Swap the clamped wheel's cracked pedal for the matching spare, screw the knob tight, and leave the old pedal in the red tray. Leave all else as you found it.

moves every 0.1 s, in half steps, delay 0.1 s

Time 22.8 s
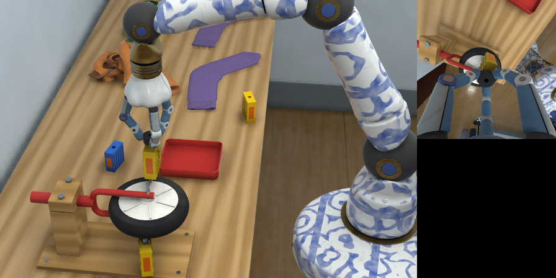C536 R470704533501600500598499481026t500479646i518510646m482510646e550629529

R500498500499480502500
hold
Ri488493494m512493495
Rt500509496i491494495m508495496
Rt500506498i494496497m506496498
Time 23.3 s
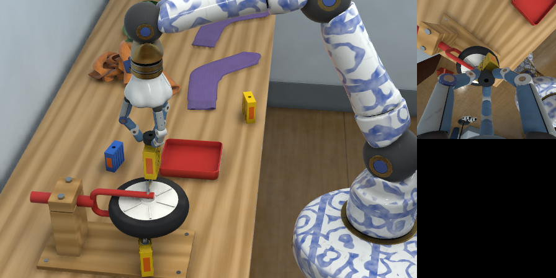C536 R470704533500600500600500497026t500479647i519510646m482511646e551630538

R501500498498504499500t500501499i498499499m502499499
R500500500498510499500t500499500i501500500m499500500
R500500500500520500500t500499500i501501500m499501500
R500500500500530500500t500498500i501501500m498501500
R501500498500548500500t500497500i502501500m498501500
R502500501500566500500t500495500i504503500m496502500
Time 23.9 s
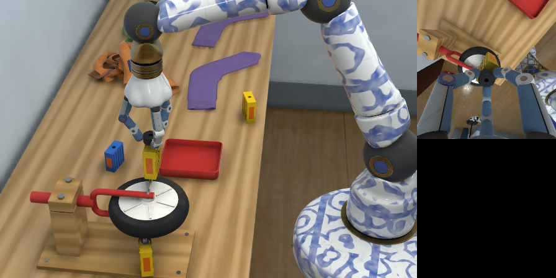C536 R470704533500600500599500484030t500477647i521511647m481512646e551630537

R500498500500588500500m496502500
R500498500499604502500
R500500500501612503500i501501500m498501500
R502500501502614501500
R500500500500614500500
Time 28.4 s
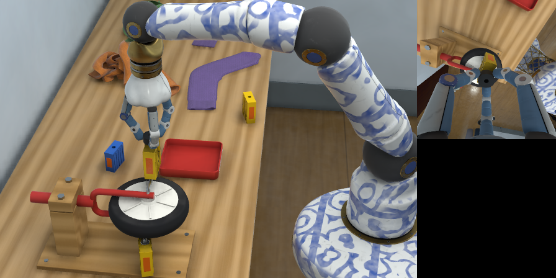C536 R470704533500600500596500473029t500477648i519511647m480512647e544632503

R500500500500474500500t500510496i492495496m509495496
R500500500500454500500t500511496i491495495m511494495
R500498500500434500500i491494495
R502498501500414500500
R502498501500398500500i492493496
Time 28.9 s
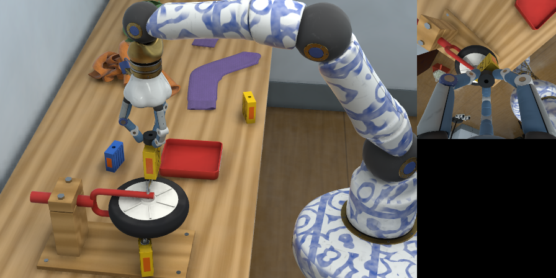C536 R470704533500600500599500513027t500479647i517511646m481511647e545632505

R502498501500388500500t500511496i491492495m512493495
R503498499501386498500t500512495i489492494m513493494
R503498499501386498500t500513494m514493493
R502498501500386500500i488492493
R502498501498386499500
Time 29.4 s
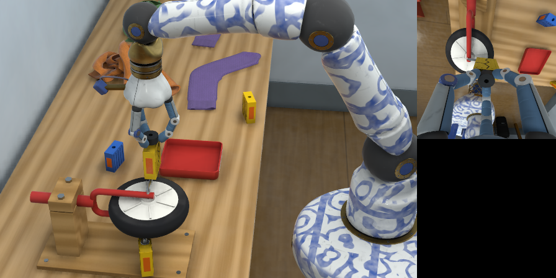C536 R470704533500600500542500591026t500479647i518511646m481511646e547630510

R502498501499386497500t500512495
R502498501501386498500
R502498501500388500500
R502498501500388500500
R501498503501386498500
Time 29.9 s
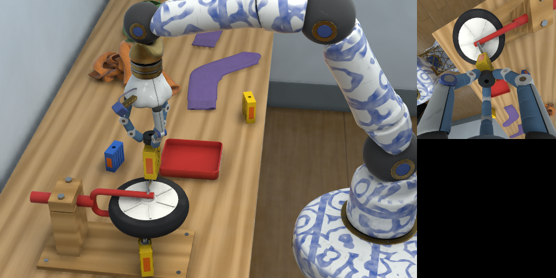C536 R470704533500600500444500583026t500479647i518511646m482511646e548629514

R501498503501386498500
R502498501500386500500
R502498501500386500500e501500507
R500498500501386498500
R500498500501388498500i487490493m512491493
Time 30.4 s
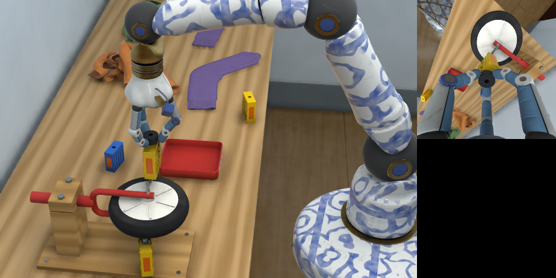C536 R470704533500600500400500495026t500480647i518511646m482511646e549628518

R500498500501388498500
R500498500501386498500
R500498500500386500500i488491494
R500498500498386499500
R500498500499386497500
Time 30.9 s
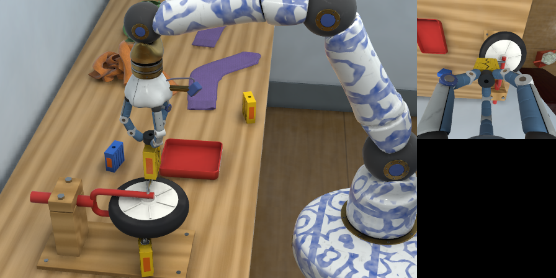C536 R470704533500600500452500413026t500479647i518511646m481510646e550628521

R500498500501386498500
R500498500500386500500
R500498500500386500500
R501498498500388500500
R501498498500388500500
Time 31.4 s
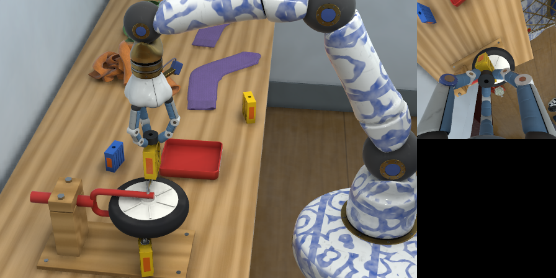C536 R470704533500600500550500413026t500479647i517511646m481510646e550628524

R501498498501392498500
R501498498501416498500i489490495m514493494
R501498498500444500500
R501498498500458500500
R501500498498462499500e499502522
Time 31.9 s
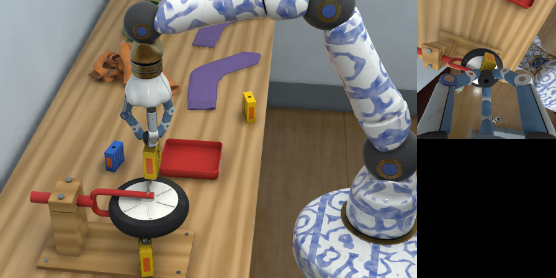C536 R470704533500600500596500471026t500479647i518510647m482511646e551628527

R501502498499462497500e499508556
R500500500500466500500i487491493m512492494e503514573
R500498500499480502500
hold
hold
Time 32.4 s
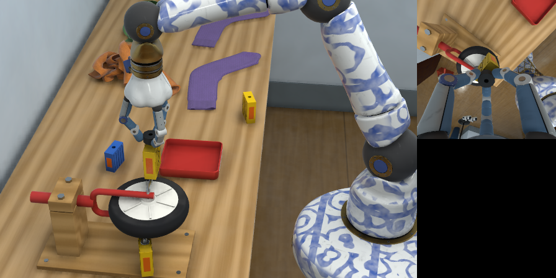C536 R470704533500600500600500497026t500479647i518510647m482511646e551630538

R500500500500504500500t500511495i488492494m511492494
R500500500500510500500t500505498i495496498m505496498
R501500498500518500500t500499500i501500500m500500501
R500500500500528500500t500499500i501501500m499500500
R500500500500544500500t500499500i501501500m498501500
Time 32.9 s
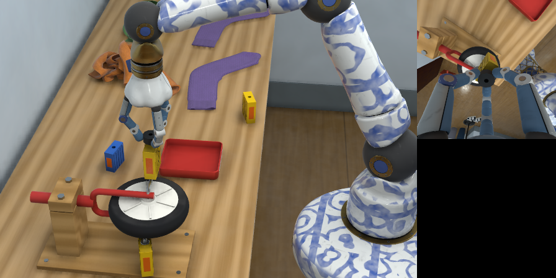C536 R470704533500600500599500488029t500477647i520510647m482512647e551630537

R500500500500562500500t500498500i501502500
R500500500500584500500t500497500i503503500m496501500
R500500500499602502500t500495500i504504500m495502500
R500498500499612502500m496502500
R502498501499614502500i502502500m498501500
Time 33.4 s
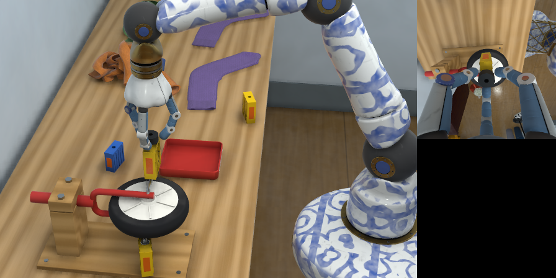C536 R470704533500600500567500426038t500473647i524513647m477513647e551629534

R500500500500614500500
R500500500500614500500t500500499
R500500500500614500500
R501498503499614502500
R499498502499614502500
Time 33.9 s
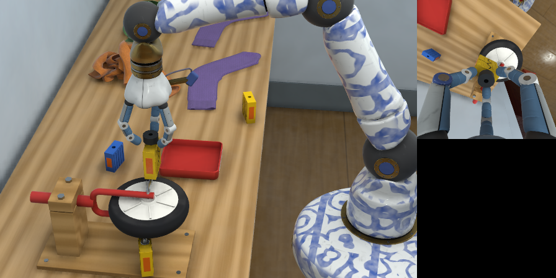C536 R470704533500600500471500404041t500472647i525514647m476514647e551629530

R500500500500614500500
R501500498500614500500
R500500500499614502500
R500498500499612502500
R500500500500612500500
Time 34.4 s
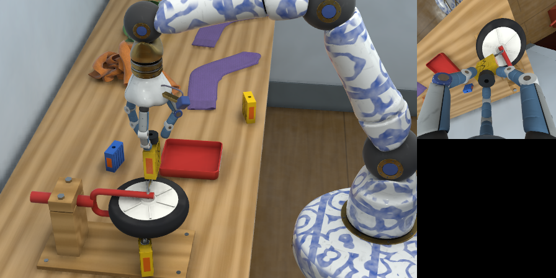C536 R470704533500600500403500476041t500472646i525514647m476514647e550628527

R499500502500614500500
R499500502499614502500
R500498500501614503500
R500498500500614500500
R500500500500614500500
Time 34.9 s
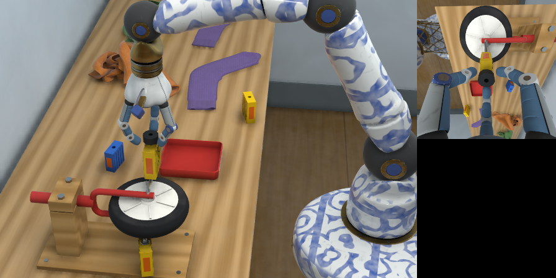C536 R470704533500600500429500570041t500472646i525514647m476514647e550628523

R499500502499614502500
R503500499501614503500
R502500501500614500500
R500500500500614500500
R498500499499614502500
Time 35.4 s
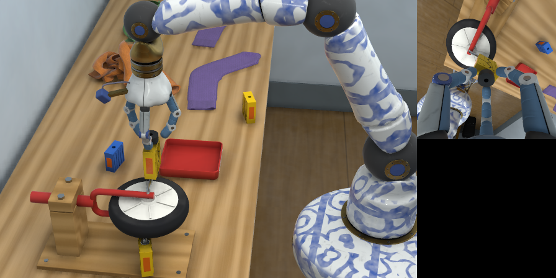C536 R470704533500600500524500597041t500472646i525514647m476514647e549628520

R500498500501614503500
R500498500500614500500
R500500500500612500500
R500500500500608500500
R502500501502584501500
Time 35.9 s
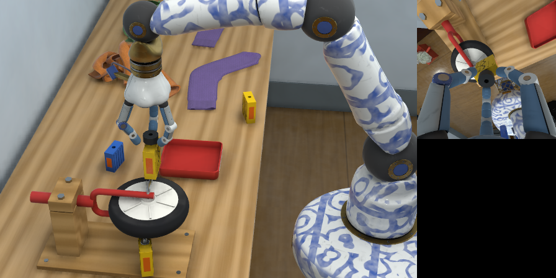C536 R470704533500600500595500530041t500472646i525514647m476514647e549629517

R500500500500560500500
R500502500500546500500
R501502503500542500500e487510455
R502502501500540500500e477522418
R498496495502530501500e479522423
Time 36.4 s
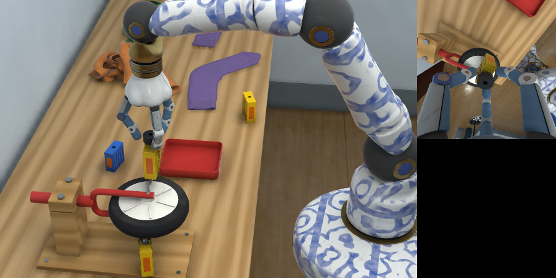C536 R470704534501600499598499479041t500472646i525514647m476514647e547630512

R500494500
R500496504500504500500
hold
Ri499499500m501499500
R502500501t500505500i495497500m505497500
